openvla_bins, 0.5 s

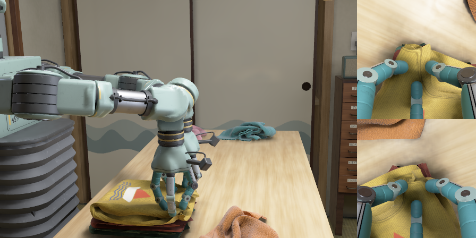R -12 202 997, 3 98 20, -90 11 -42, 29, tips 0 -23 146, 20 11 147, -20 11 147. L 11 176 1124, 3 98 20, 70 12 -71, 29, tips 0 23 146, 19 -11 146, -20 -11 146. Base. Camera 1290, -3 -98 -20

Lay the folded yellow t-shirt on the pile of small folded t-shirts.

128 129 129 128 128 128 53 128 128 128 128 128 128 128 128 128 128 130 129 128 128 128 53 128 128 128 128 128 128 128 128 128 128 128 128
